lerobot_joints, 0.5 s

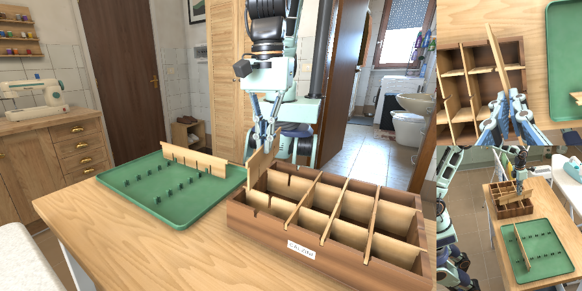R joints -18 35 -15 86 10 59 3, 575 80 187, 0 1 -100, -4 -100 -1, 4. Torso joints 402. Base. Camera 1035 201 364, -83 -43 -36, -45 89 -4
{"j1.pos": -18.4, "j2.pos": 35.4, "j3.pos": -14.8, "j4.pos": 86.4, "j5.pos": 10.3, "j6.pos": 59.3, "j7.pos": 3.0, "grip.pos": 3, "t1.pos": 401.8, "forward.pos": 0.0, "left.pos": 0.0, "turn_left.pos": 0.0}

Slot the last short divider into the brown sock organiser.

{"j1.pos": -22.9, "j2.pos": 37.1, "j3.pos": -16.1, "j4.pos": 86.8, "j5.pos": 11.5, "j6.pos": 57.5, "j7.pos": 14.6, "grip.pos": 0, "t1.pos": 401.9, "forward.pos": -0.1, "left.pos": 0.1, "turn_left.pos": 0.0}
